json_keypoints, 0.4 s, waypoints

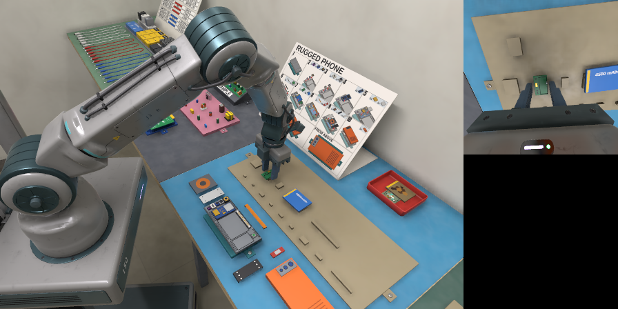R 527 279 827, 0 0 -100, 49 -87 0, 35. Base. Camera 378 -395 1523, 3 74 -68, 100 -5 0
{"arm": {"points": [527.7, 279.5, 947.4, 513.8, 303.2, 827.5, 540.9, 255.6, 827.4]}, "base": [0.0, 0.0, 0.000]}

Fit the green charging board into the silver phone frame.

{"arm": {"points": [528.0, 279.1, 945.3, 514.2, 302.8, 825.3, 541.3, 255.1, 825.3]}, "base": [0.1, 0.0, 0.000]}
